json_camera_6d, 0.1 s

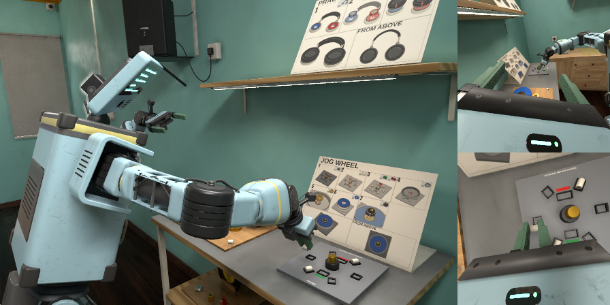R 236 279 965, 43 74 51, 67 11 -73, 17. L -229 -120 1310, 76 15 -64, -61 51 -60, 110. Base. Camera 538, -5 -98 -19
{"right": {"position": [0.236, 0.279, 0.965], "rotation": [0.598, -0.662, 0.452, 0.674, 0.110, -0.731], "gripper": 0.017}, "left": {"position": [-0.229, -0.120, 1.310], "rotation": [-0.234, -0.844, -0.482, -0.610, 0.514, -0.603], "gripper": 0.110}, "base": [0.000, 0.000, 0.000]}

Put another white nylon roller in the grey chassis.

{"right": {"position": [0.239, 0.286, 0.960], "rotation": [0.606, -0.660, 0.443, 0.662, 0.111, -0.741], "gripper": 0.000}, "left": {"position": [-0.229, -0.120, 1.310], "rotation": [-0.235, -0.844, -0.483, -0.610, 0.515, -0.603], "gripper": 0.110}, "base": [0.000, 0.000, 0.000]}
